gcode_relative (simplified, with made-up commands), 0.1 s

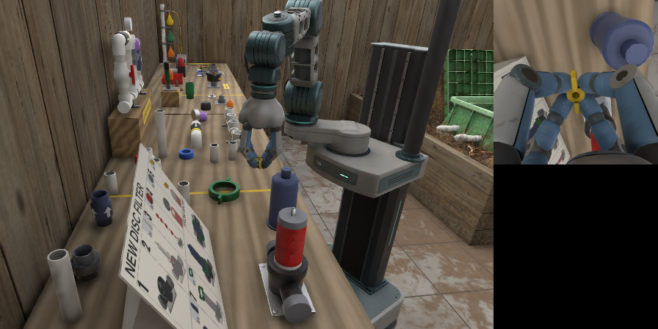R 508 78 210, 0 -1 -100, -13 99 -1, 15, tips 0 -17 157, 17 0 157, 0 17 157, -17 0 157. Base. Camera 989 677 558, -54 -73 -43, -81 58 4

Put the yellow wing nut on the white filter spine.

G91 G1 X9.5 Y26.0 Z6.6 A0.0 B0.0 C2.5 S0.5
